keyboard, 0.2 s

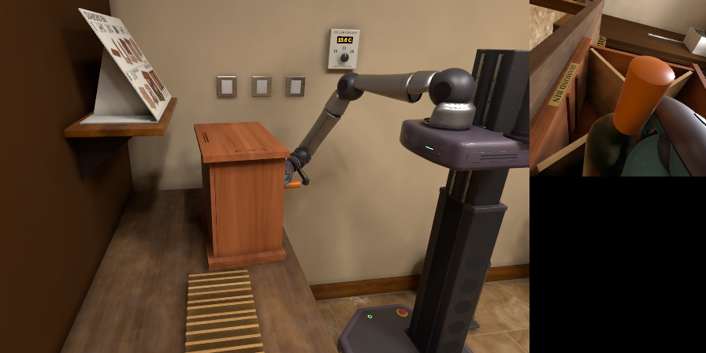R 22 510 1198, -87 38 -32, 25 -22 -94, 73, tips 14 3 125, 22 91 125, 4 91 125, -13 84 122, -27 86 109. Base. Camera 631, 1 37 93, 100 -2 0

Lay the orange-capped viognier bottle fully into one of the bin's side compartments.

> z18 thumb 1 -8 -1 index 0 8 0 middle 0 8 0 ring 0 11 0 little 0 11 -4
